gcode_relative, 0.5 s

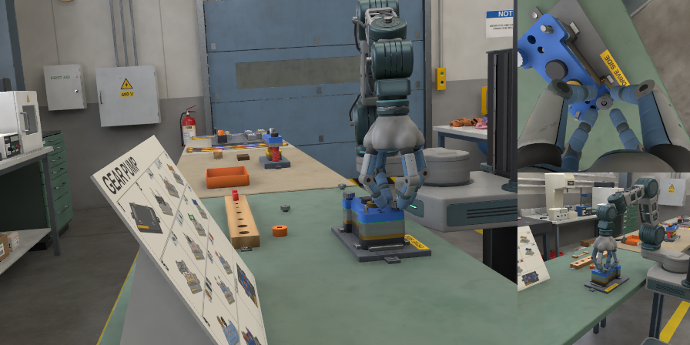R 310 333 957, 0 0 -100, -17 99 0, 35, tips 0 -27 157, 27 0 157, 0 27 157, -27 0 158. Base. Camera 656 1271 1177, -9 -98 -16, -99 10 -6

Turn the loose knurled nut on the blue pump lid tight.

G91 G1 X-0.1 Y0.3 Z-0.1 A-0.1 B-0.3 C63.6 S35.1
